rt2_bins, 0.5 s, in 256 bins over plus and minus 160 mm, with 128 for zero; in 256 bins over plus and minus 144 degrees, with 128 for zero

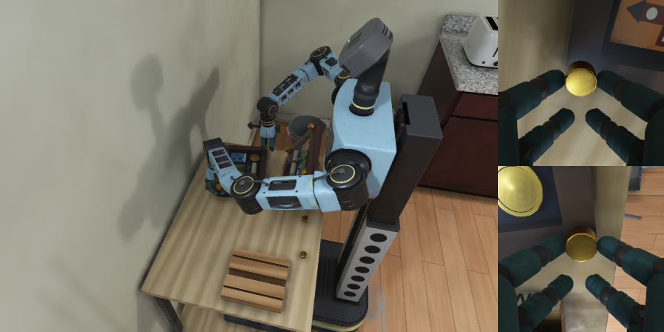R 363 -280 59, -5 0 -100, 1 -100 0, 23, tips 19 -19 131, 19 20 131, -19 11 131, -19 -15 131. L 514 12 59, -2 5 -100, -95 -30 0, 23, tips 19 19 131, 19 -20 131, -19 -13 131, -19 12 131. Base. Camera 180 797 1089, 17 -66 -73, -97 -23 -2

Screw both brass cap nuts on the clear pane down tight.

0 128 128 128 128 128 128 248 128 150 116 128 96 109 128 97 105 128 158 106 128 128 128 128 128 128 249 128 102 113 128 165 101 128 160 102 128 95 101 128 128 128
